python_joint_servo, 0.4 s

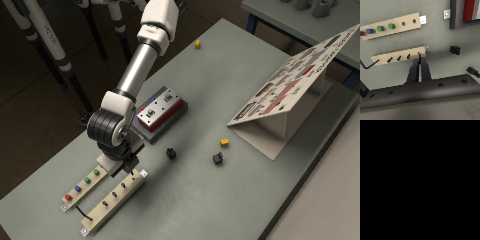R joints -9 109 104 85 70 79 -73, 732 -303 125, 1 0 -100, -3 100 0, 8. Torso joints 667. Base. Camera 1019 -389 823, -35 36 -87, 74 67 -2
arm.servo_j([-0.164, 1.903, 1.813, 1.481, 1.218, 1.372, -1.272])
arm.gripper.move(0.008)
torso.move(0.667)
base.move(0.000, 0.000, 0.000)

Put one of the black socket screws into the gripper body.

arm.servo_j([-0.311, 1.913, 1.676, 1.614, 1.233, 1.465, -1.489])
arm.gripper.move(0.000)
